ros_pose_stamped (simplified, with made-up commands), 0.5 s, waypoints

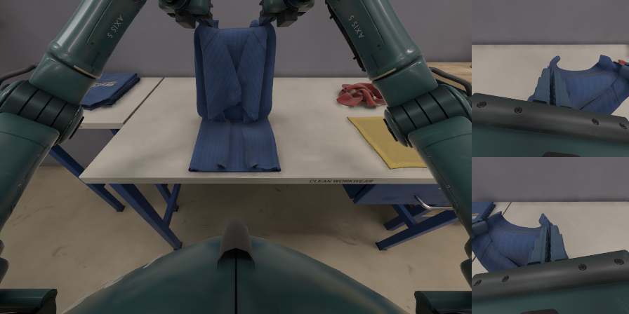R 675 -79 1113, 84 32 -43, 35 -94 -1, 5. L 679 80 1110, 84 -31 -44, -35 -94 0, 5. Base. Head 0 46. Camera 110 0 1159, 70 0 -72, 0 -100 0
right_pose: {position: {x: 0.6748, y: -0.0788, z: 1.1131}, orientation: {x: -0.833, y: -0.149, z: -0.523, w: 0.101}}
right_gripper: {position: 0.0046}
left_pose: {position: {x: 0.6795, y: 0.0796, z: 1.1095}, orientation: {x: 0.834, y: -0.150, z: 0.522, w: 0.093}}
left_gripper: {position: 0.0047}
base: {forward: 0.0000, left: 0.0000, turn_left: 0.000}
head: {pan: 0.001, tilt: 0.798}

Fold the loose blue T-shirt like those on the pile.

right_pose: {position: {x: 0.6748, y: -0.0789, z: 1.1129}, orientation: {x: -0.833, y: -0.150, z: -0.523, w: 0.100}}
right_gripper: {position: 0.0000}
left_pose: {position: {x: 0.6797, y: 0.0800, z: 1.1094}, orientation: {x: 0.834, y: -0.151, z: 0.522, w: 0.093}}
left_gripper: {position: 0.0000}
base: {forward: 0.0914, left: -0.0001, turn_left: -0.002}
head: {pan: -0.001, tilt: 0.798}
